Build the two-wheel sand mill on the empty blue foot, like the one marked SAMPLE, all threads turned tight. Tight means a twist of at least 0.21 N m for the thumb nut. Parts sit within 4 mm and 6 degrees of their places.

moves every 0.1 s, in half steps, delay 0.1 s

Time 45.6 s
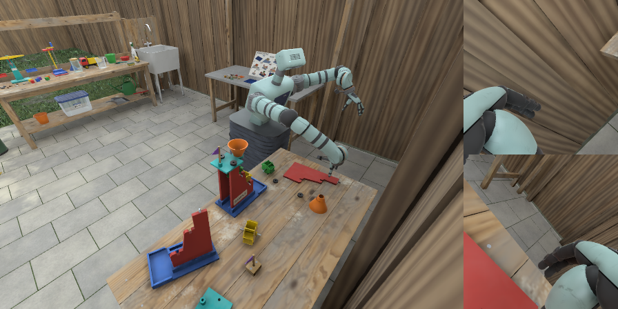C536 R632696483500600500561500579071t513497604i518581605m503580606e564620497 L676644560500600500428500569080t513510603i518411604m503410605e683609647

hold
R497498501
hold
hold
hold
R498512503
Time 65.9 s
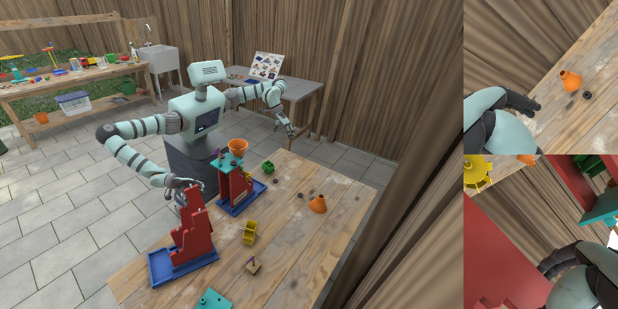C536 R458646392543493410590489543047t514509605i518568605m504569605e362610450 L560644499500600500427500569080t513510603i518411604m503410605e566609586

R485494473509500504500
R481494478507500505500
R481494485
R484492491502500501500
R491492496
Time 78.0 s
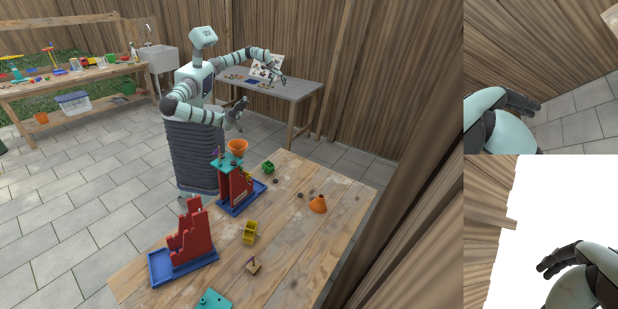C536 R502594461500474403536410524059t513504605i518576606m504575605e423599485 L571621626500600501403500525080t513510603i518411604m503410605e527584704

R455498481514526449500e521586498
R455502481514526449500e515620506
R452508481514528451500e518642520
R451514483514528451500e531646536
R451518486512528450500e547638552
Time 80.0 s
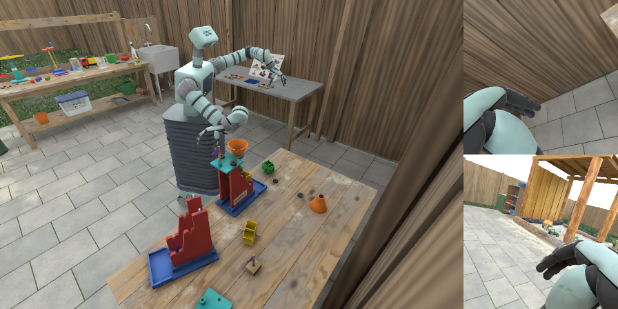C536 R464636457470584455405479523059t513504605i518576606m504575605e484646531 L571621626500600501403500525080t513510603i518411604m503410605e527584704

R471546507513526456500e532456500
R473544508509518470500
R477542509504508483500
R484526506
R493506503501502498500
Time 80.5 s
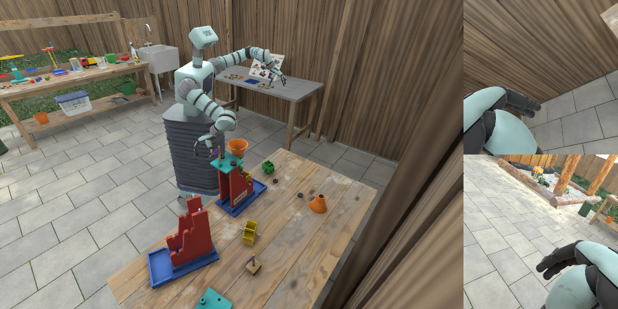C536 R459648459487593464406500535059t513504605i518576606m504575605e487644532 L571621626500600501403500525080t513510603i518411604m503410605e527584704

hold
hold
R504466505
R511434505
R519412494
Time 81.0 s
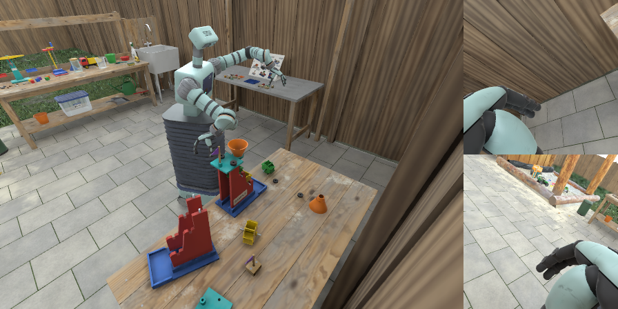C536 R461639459487593465407500536059t513504605i518576606m504575605e490638531 L571621626500600501403500525080t513510603i518411604m503410605e527584704

R525400478
R528396466e516406463
R529398462e507404461
R530400460e501400464
R530400460e492396463
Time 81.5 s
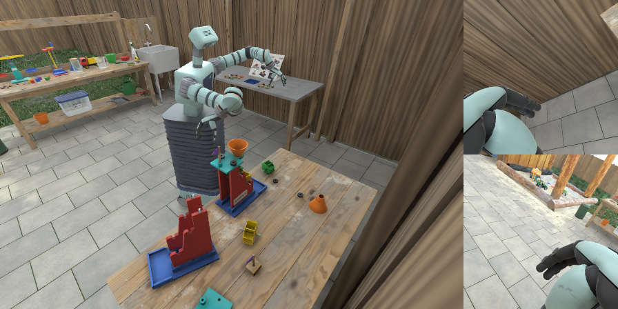C536 R469615450487593465407500536059t513504605i518576606m504575605e494611522 L571621626500600501403500525080t513510603i518411604m503410605e527584704

R529400462e482384466
R528402463e470378470
R524416468
R518440478498498499500
R510466490
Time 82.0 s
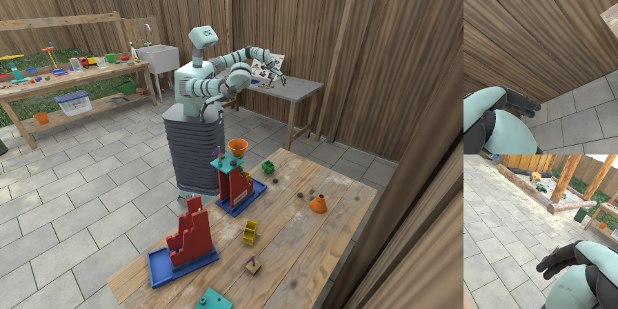C536 R476592441486593465406500535059t513504605i518576606m504575605e486582513 L571621626500600501403500525080t513510603i518411604m503410605e527584704

hold
hold
hold
hold
hold
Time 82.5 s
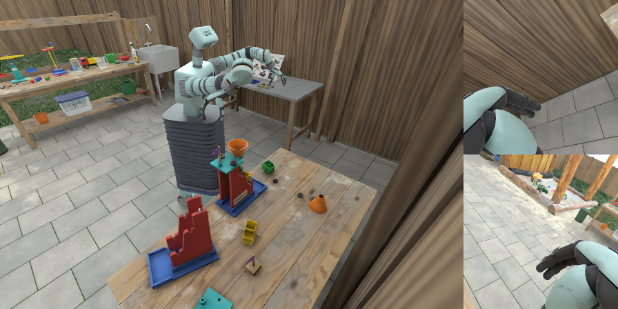C536 R477590440487593465406500535059t513504605i518576606m504575605e485581512 L571621626500600501403500525080t513510603i518411604m503410605e527584704

hold
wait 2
R498498503 B502499500
B509495500
B519490500
R503504495 B528484500
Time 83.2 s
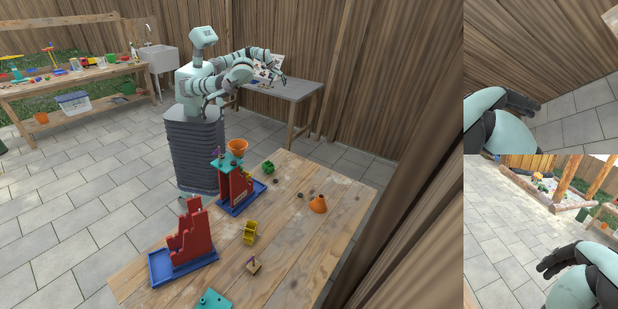C536 R480590437487593464406501535059t513504605i518576606m504575605e488581509 L575621623500600500403500525080t513510603i518411604m503410605e531584700

B537479500
B544475500
B550472500
B554470500
B556469500
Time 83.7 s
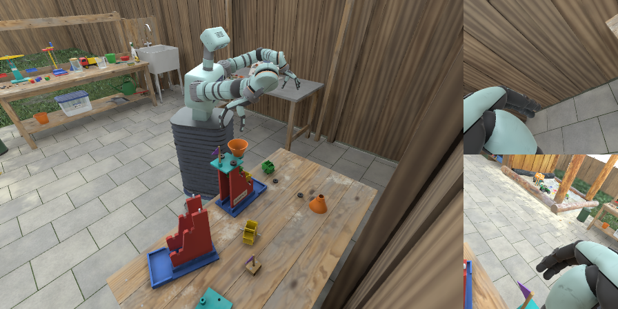C536 R501591417487593465406500535059t513504605i518576606m504575605e509581489 L595621603500600501403500525080t513510603i518411604m503410605e551584680

B556469500
B556469500
B553470499
B548473499
B542477500
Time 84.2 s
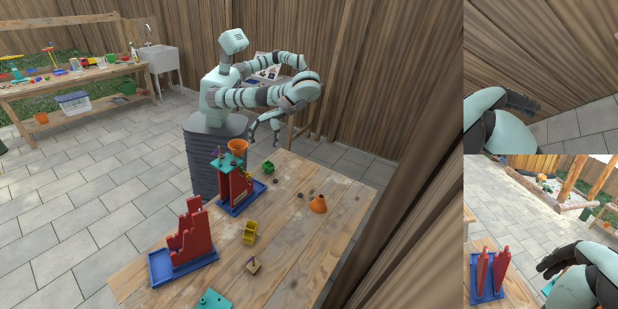C536 R527591391487593465406500535059t513504605i518576606m504575605e533581466 L622621576500600501403500525080t513510603i518411604m503410605e576584657

B534481500
B525486500
B516491500
hold
hold
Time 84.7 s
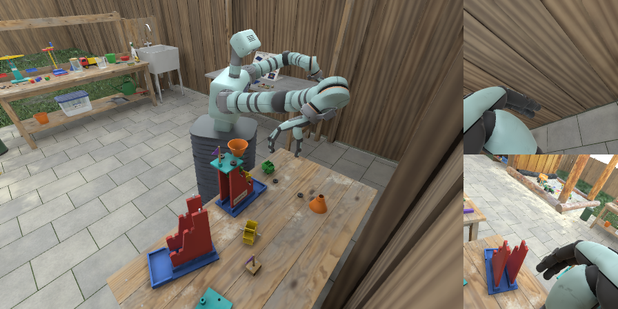C536 R535591384487593465406500535059t513504605i518576606m504575605e544581456 L630621569500600501403500525080t513510603i518411604m503410605e585584648

hold
hold
hold
hold
hold
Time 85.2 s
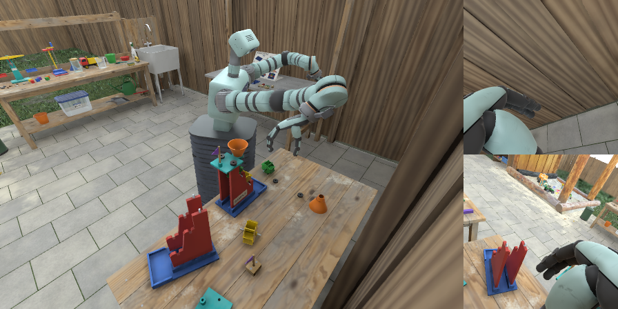C536 R535591384487593465406500535059t513504605i518576606m504575605e543581456 L630621569500600501403500525080t513510603i518411604m503410605e586584648

hold
hold
hold
R498498503 L499500502
R501510503e503504502 L500510500e508514496
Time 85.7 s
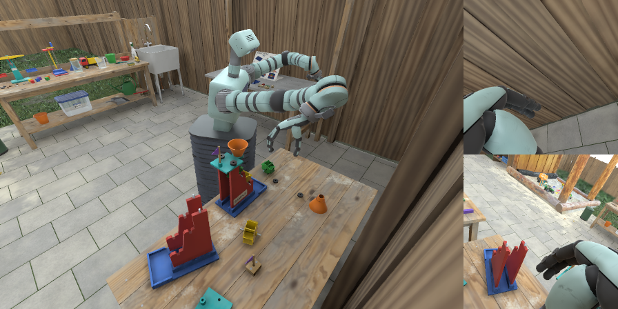C536 R535591384487593465406500535059t513504605i518576606m504575605e543581456 L629622570500600501403500525080t513510603i518411604m503410605e586584648

R502526501e513516506 L502526501e509530497
R502540501499500502500e520530509 L502542501501500503500e514540497
R503542502e522536508 L501546503e516544499
R502532504e519532504 L501534503e513540502
R495530504500500500500e519534504 L499530502e513540502
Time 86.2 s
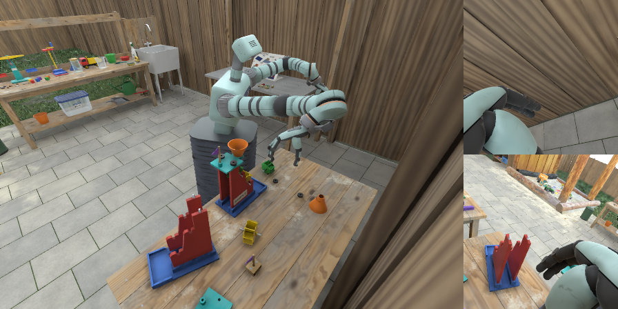C536 R536601384486592465406499535059t513504605i518576606m504575605e548588459 L630632569499600501403498525080t513510603i518411604m503410605e588594648

R493536503e520540502 L496534502e514546500
R496532502e518536503 L496530502e514542500
R498530503e519534504 L496530502e514540500
R495534504e522538503 L496534502e514544500
R495528504500500500500e518532503 L497526501499500497500e514540500
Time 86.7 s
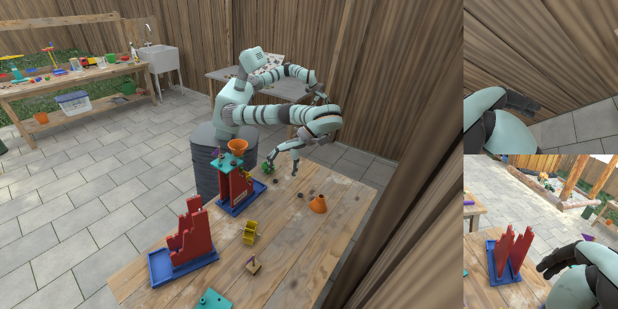C536 R536613384486593465406500535059t513504605i518576606m504575605e554598460 L630644570499600501403499525080t513510603i518411604m503410605e592605649

R492512504e511518502 L496508502e511528502
R489498505 L493494503
R492492504498500499500
hold
hold
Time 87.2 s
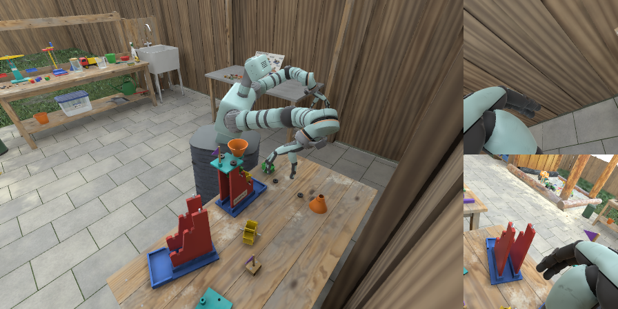C536 R534613384487592464406501535059t513504605i518576606m504575605e556600461 L629643570500600501403500525080t513510603i518411604m503410605e593608649

hold
R492532512
R481566524
R473590532
R467604538
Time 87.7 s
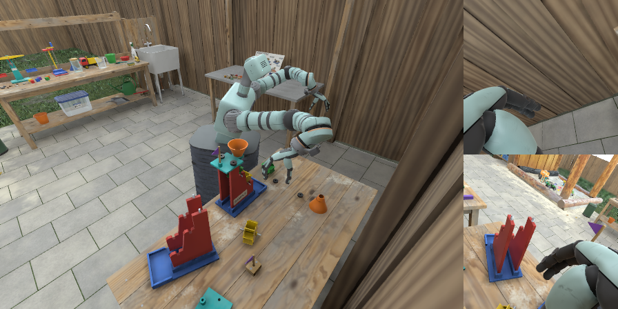C536 R531626388487592464406501535059t513504605i518576606m504575605e563610466 L630644570500600501403500525080t513510603i518411604m503410605e593608649

R466610539
R466612539
R466614539
R466614535e507596529
R468614529e497596522
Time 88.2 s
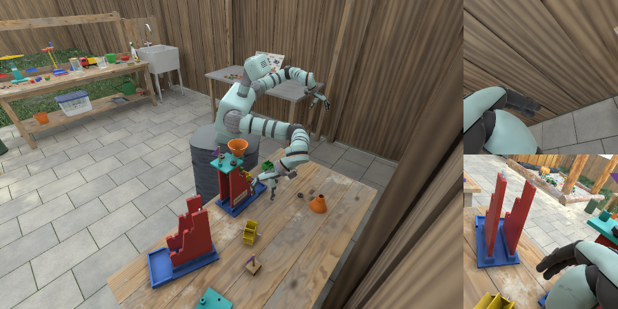C536 R521661399487592464406500535059t513504605i518576606m504575605e569635476 L629644570500600501403500525080t513510603i518411604m503410605e593608649

R469612520e490588518
R477594506e487572505
R485568494503500499500
R492536494
R497508498500500500500
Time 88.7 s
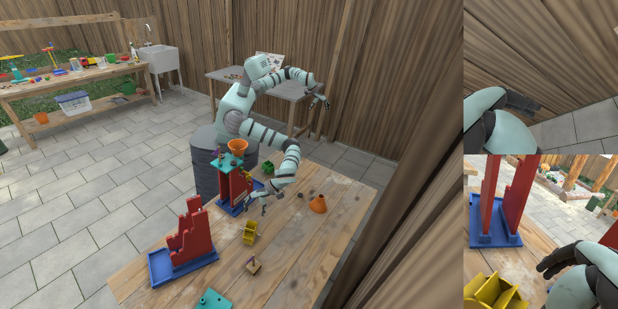C536 R517681400487593465406500535059t513504605i518576606m504575605e566651478 L629644570500600501403500525080t513510603i518411604m503410605e593608649

R499496502
hold
hold
hold
R500498500
R501498498
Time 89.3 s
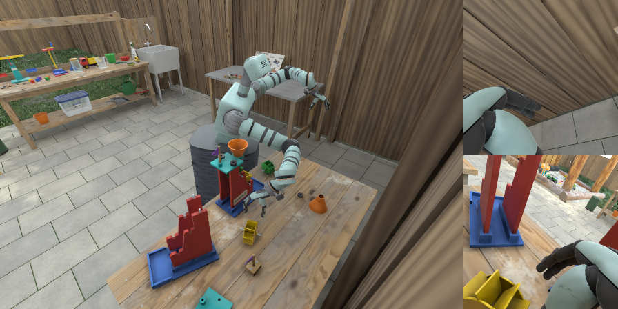C536 R517680400487593465406500535059t513504605i518576606m504575605e566651478 L629644570500600501403500525080t513510603i518411604m503410605e593608649

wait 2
R497496501
hold
R497506498
R492520494
R488536489500498500500
